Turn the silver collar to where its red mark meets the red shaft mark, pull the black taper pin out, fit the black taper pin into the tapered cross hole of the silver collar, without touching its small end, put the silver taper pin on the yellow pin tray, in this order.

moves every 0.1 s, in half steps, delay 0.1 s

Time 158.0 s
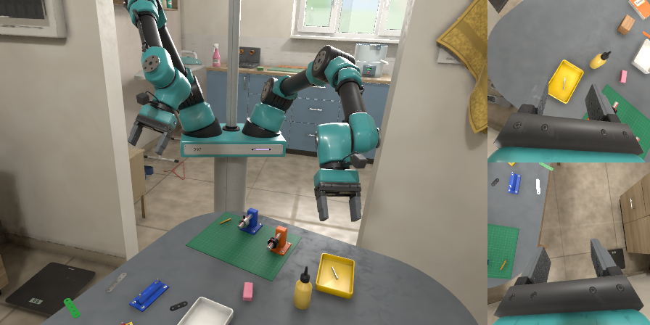C523 R436579461468578446405476521069 L560597409503571430400500496063

hold
hold
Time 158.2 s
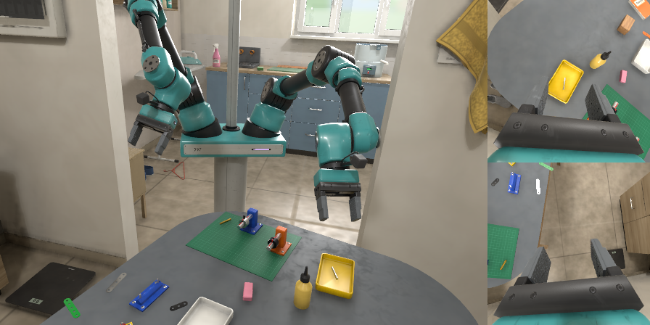C523 R436579461468578446405476521069 L560597409503571430400500496063

hold
hold
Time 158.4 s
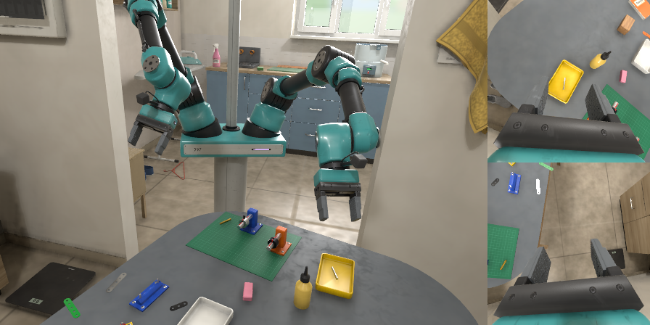C523 R436579461468578446405476521069 L560597409503571430400500496063

done
